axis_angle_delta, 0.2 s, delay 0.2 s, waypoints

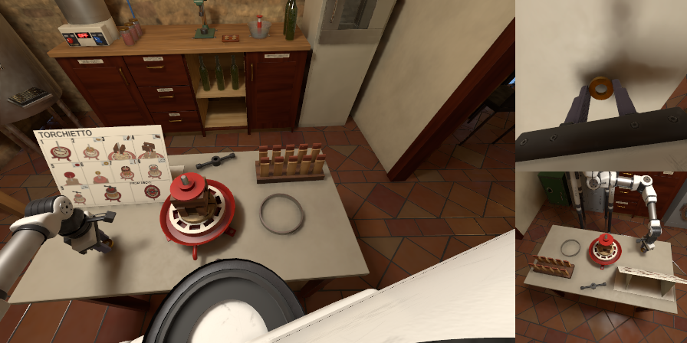R 622 375 39, -1 0 -100, -97 -26 1, 36. Base. Camera 242 -25 694, 60 -21 -77, -33 -95 0

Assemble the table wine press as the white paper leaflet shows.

position: -0.1 -9.0 7.9; rotation: -0.59 0.21 0.78 0.6; gripper: 0.0
base: 0.0 -0.1 0.0
